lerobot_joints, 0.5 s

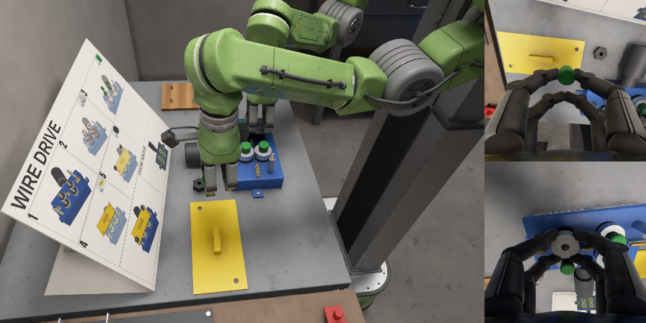R joints -41 -14 37 91 116 152 72, 347 32 77, 0 0 -100, 8 100 0, 19, tips 20 -16 145, 18 18 145, -18 12 144, -18 -13 144. L joints 6 -28 83 52 129 135 -142, 462 238 126, 1 0 -100, 8 -100 0, 13, tips 18 16 146, 18 -13 145, -18 -5 142, -18 4 142. Torso joints 813. Base. Camera 498 650 635, -13 -66 -74, -99 13 6
{"right_j1.pos": -40.7, "right_j2.pos": -14.2, "right_j3.pos": 37.5, "right_j4.pos": 91.1, "right_j5.pos": 116.4, "right_j6.pos": 152.2, "right_j7.pos": 71.5, "right_grip.pos": 15, "right_thumb_x.pos": 20.2, "right_thumb_y.pos": -16.4, "right_thumb_z.pos": 144.6, "right_index_x.pos": 18.4, "right_index_y.pos": 18.1, "right_index_z.pos": 144.9, "right_middle_x.pos": -18.4, "right_middle_y.pos": 12.4, "right_middle_z.pos": 144.3, "right_ring_x.pos": -18.4, "right_ring_y.pos": -13.0, "right_ring_z.pos": 144.1, "left_j1.pos": 6.0, "left_j2.pos": -28.3, "left_j3.pos": 83.1, "left_j4.pos": 52.1, "left_j5.pos": 129.4, "left_j6.pos": 135.4, "left_j7.pos": -142.2, "left_grip.pos": 11, "left_thumb_x.pos": 18.3, "left_thumb_y.pos": 15.9, "left_thumb_z.pos": 145.9, "left_index_x.pos": 18.4, "left_index_y.pos": -13.4, "left_index_z.pos": 144.8, "left_middle_x.pos": -18.4, "left_middle_y.pos": -5.3, "left_middle_z.pos": 142.4, "left_ring_x.pos": -18.4, "left_ring_y.pos": 4.1, "left_ring_z.pos": 142.3, "t1.pos": 812.8, "forward.pos": 0.0, "left.pos": 0.0, "turn_left.pos": 0.0}

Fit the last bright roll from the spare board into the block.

{"right_j1.pos": -40.6, "right_j2.pos": -12.9, "right_j3.pos": 34.5, "right_j4.pos": 91.8, "right_j5.pos": 118.8, "right_j6.pos": 149.5, "right_j7.pos": 73.8, "right_grip.pos": 3, "right_thumb_x.pos": 17.6, "right_thumb_y.pos": 13.8, "right_thumb_z.pos": 127.5, "right_index_x.pos": 20.9, "right_index_y.pos": -26.8, "right_index_z.pos": 114.0, "right_middle_x.pos": -15.4, "right_middle_y.pos": -24.6, "right_middle_z.pos": 118.9, "right_ring_x.pos": -15.4, "right_ring_y.pos": 25.1, "right_ring_z.pos": 118.6, "left_j1.pos": 6.0, "left_j2.pos": -27.8, "left_j3.pos": 82.9, "left_j4.pos": 51.8, "left_j5.pos": 129.4, "left_j6.pos": 135.4, "left_j7.pos": -142.2, "left_grip.pos": 0, "left_thumb_x.pos": 18.3, "left_thumb_y.pos": -14.1, "left_thumb_z.pos": 128.9, "left_index_x.pos": 17.4, "left_index_y.pos": 28.6, "left_index_z.pos": 114.7, "left_middle_x.pos": -18.4, "left_middle_y.pos": 27.4, "left_middle_z.pos": 118.9, "left_ring_x.pos": -18.4, "left_ring_y.pos": -28.1, "left_ring_z.pos": 118.7, "t1.pos": 812.6, "forward.pos": 0.1, "left.pos": 0.1, "turn_left.pos": 0.0}
